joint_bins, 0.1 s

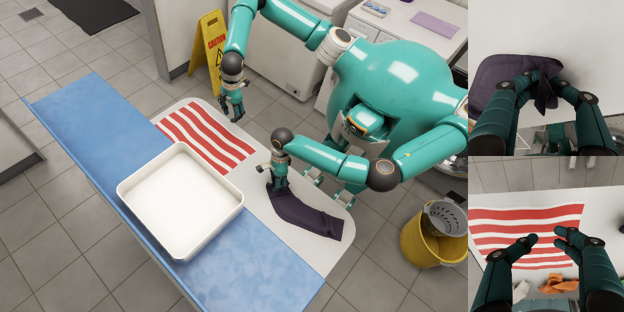R joints 111 101 -101 116 103 -77 -56, 393 -395 973, 0 0 -100, 1 100 0, 24, tips 0 -21 145, 12 20 147, -12 20 147. L joints 99 7 -82 71 -102 89 -36, 435 -114 841, 10 16 -98, -51 -84 -19, 7, tips 0 13 146, 12 -11 147, -12 -10 147. Torso joints 459. Base. Camera 929 112 1809, -41 -37 -83, -69 72 2

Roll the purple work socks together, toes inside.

128 128 128 128 128 128 128 49 128 128 128 128 128 128 128 128 128 128 128 128 128 128 128 128 0 128 130 128 128 127 128 128 129 128 128 128 128 128
